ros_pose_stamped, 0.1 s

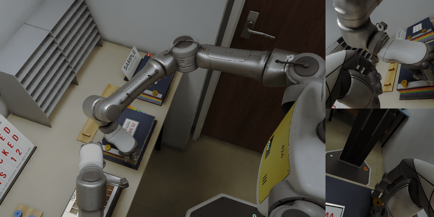R 557 -10 67, 0 -1 -100, -94 33 0, 12, tips 16 37 134, 26 65 135, 7 66 134, -11 44 67. L 618 91 160, 13 -23 -96, -49 83 -27, 0, tips 25 -68 93, 24 -58 110, 6 -43 69, -11 -41 63. Base. Camera 346 483 1128, 12 -56 -82, -95 -31 8
right_pose: {position: {x: 0.5570, y: -0.0099, z: 0.0669}, orientation: {x: 0.577, y: -0.817, z: 0.003, w: 0.003}}
right_gripper: {position: 0.0123}
right_thumb: {thumb_x: 0.0163, thumb_y: 0.0367, thumb_z: 0.1335}
right_index: {index_x: 0.0260, index_y: 0.0646, index_z: 0.1349}
right_middle: {middle_x: 0.0071, middle_y: 0.0659, middle_z: 0.1343}
right_ring: {ring_x: -0.0107, ring_y: 0.0437, ring_z: 0.0675}
left_pose: {position: {x: 0.6184, y: 0.0906, z: 0.1602}, orientation: {x: -0.259, y: 0.956, z: -0.131, w: 0.033}}
left_gripper: {position: 0.0000}
left_thumb: {thumb_x: 0.0252, thumb_y: -0.0681, thumb_z: 0.0935}
left_index: {index_x: 0.0238, index_y: -0.0577, index_z: 0.1097}
left_middle: {middle_x: 0.0058, middle_y: -0.0432, middle_z: 0.0691}
left_ring: {ring_x: -0.0109, ring_y: -0.0411, ring_z: 0.0630}
base: {forward: 0.0000, left: 0.0000, turn_left: 0.000}

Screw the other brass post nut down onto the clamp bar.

right_pose: {position: {x: 0.5564, y: -0.0100, z: 0.0674}, orientation: {x: 0.362, y: -0.932, z: 0.002, w: -0.001}}
right_gripper: {position: 0.0000}
right_thumb: {thumb_x: 0.0183, thumb_y: 0.0617, thumb_z: 0.1236}
right_index: {index_x: 0.0231, index_y: 0.0520, index_z: 0.1301}
right_middle: {middle_x: 0.0065, middle_y: 0.0555, middle_z: 0.1296}
right_ring: {ring_x: -0.0107, ring_y: 0.0437, ring_z: 0.0645}
left_pose: {position: {x: 0.6179, y: 0.0899, z: 0.1607}, orientation: {x: -0.259, y: 0.956, z: -0.131, w: 0.034}}
left_thumb: {thumb_x: 0.0242, thumb_y: -0.0671, thumb_z: 0.1025}
left_index: {index_x: 0.0230, index_y: -0.0501, index_z: 0.0754}
left_middle: {middle_x: 0.0059, middle_y: -0.0431, middle_z: 0.0693}
base: {forward: -0.0001, left: 0.0000, turn_left: 0.000}
